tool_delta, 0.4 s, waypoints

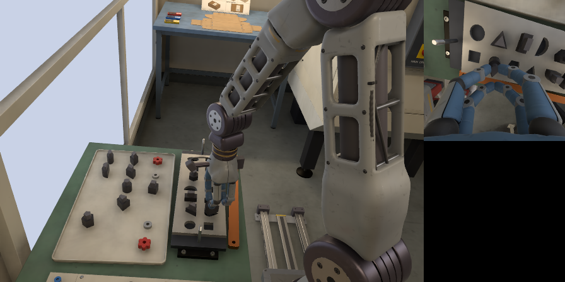R 76 618 644, 1 100 0, -26 0 96, 8, tips 19 -12 146, 18 13 146, -18 5 145, -18 -5 146. Base. Camera 1518, 6 56 83, 100 -10 0

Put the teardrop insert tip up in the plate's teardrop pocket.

R500500508501500500492t500512495i500483492m500484492r500516492
